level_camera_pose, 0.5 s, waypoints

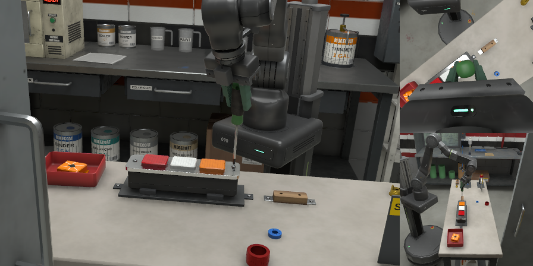R 101 306 1005, 24 92 32, 80 0 -59, 32. Base. Camera 546, 2 36 93, 100 -5 0
R525576501524592532580500441032 B500500500

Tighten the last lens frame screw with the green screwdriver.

R525579501521592534585500447023
